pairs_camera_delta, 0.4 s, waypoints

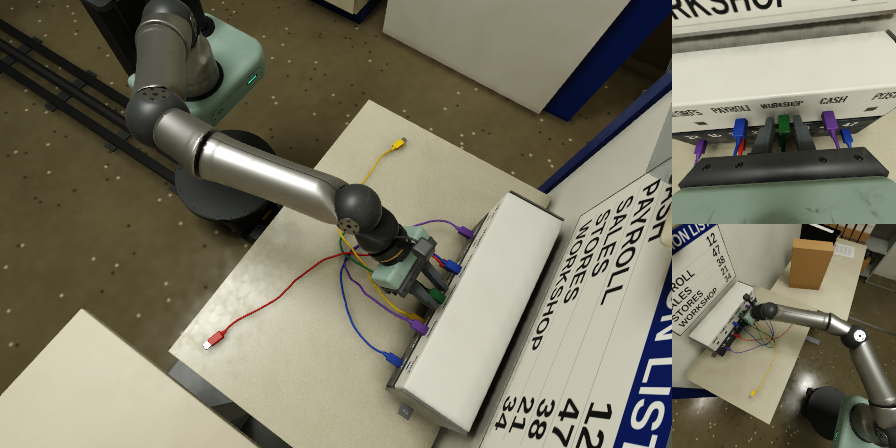R 174 122 661, 64 65 41, -55 76 -34, 26. Base. Camera 1569, 3 -39 -92

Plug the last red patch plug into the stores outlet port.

position x=-5 y=-4 z=-5 rotation rx=+0.0 ry=+0.0 rz=+0.2 grip=-1 | base forward=+0 left=+0 turn_left=+0.0
